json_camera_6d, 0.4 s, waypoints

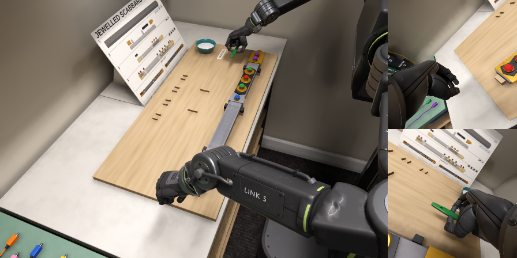R 163 -306 1240, -6 82 57, -90 -30 32, 3, tips 15 27 90, 16 48 91, 5 38 53, -9 36 47, -18 35 42. L -41 159 710, 3 70 71, 93 25 -28, 4, tips 13 -31 104, 20 -48 105, 5 -48 105, -8 -34 55, -18 -33 49. Base. Camera 744, -3 -70 -71
{"right": {"position": [0.163, -0.306, 1.240], "rotation": [-0.435, 0.494, -0.753, -0.898, -0.296, 0.325], "gripper": 0.003, "thumb": [0.015, 0.027, 0.090], "index": [0.016, 0.048, 0.091], "middle": [0.005, 0.038, 0.053], "ring": [-0.009, 0.036, 0.047], "little": [-0.018, 0.035, 0.042]}, "left": {"position": [-0.041, 0.159, 0.710], "rotation": [0.372, -0.670, 0.643, 0.928, 0.247, -0.280], "gripper": 0.004, "thumb": [0.013, -0.031, 0.104], "index": [0.020, -0.048, 0.105], "middle": [0.005, -0.048, 0.105], "ring": [-0.008, -0.034, 0.055], "little": [-0.018, -0.033, 0.049]}, "base": [0.000, 0.000, 0.000]}

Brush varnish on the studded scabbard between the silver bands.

{"right": {"position": [0.164, -0.295, 1.251], "rotation": [-0.436, 0.499, -0.749, -0.898, -0.298, 0.325], "gripper": 0.001, "thumb": [0.016, 0.031, 0.089], "index": [0.016, 0.043, 0.088], "middle": [0.005, 0.038, 0.053], "ring": [-0.009, 0.037, 0.047], "little": [-0.018, 0.035, 0.043]}, "left": {"position": [-0.041, 0.159, 0.709], "rotation": [0.362, -0.676, 0.643, 0.932, 0.237, -0.275], "gripper": 0.004, "thumb": [0.013, -0.031, 0.104], "index": [0.020, -0.047, 0.105], "middle": [0.005, -0.048, 0.105], "ring": [-0.008, -0.034, 0.055], "little": [-0.018, -0.033, 0.050]}, "base": [0.000, 0.000, 0.000]}
